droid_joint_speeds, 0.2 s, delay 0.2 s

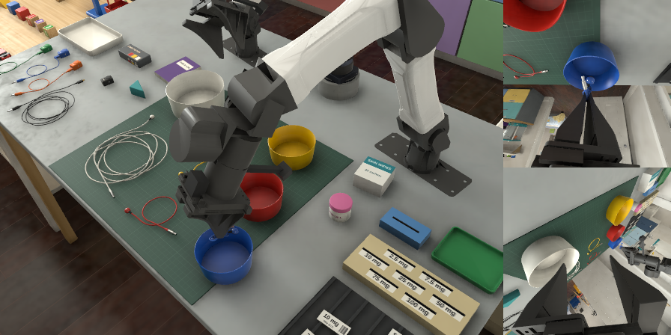R joints 22 -52 144 42 67 26, 207 -150 132, 46 61 -64, -26 79 56, 75. L joints 8 22 88 40 90 -1, 511 234 88, 50 -8 -86, 17 99 1, 4. Camera 715 651 689, -39 -59 -71, -79 61 -7

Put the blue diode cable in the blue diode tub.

[0.00, 0.00, 0.00, 0.00, 0.00, 0.00, 0.00, -0.03, 0.09, 0.25, -0.35, -0.05, -0.01, 0.98]
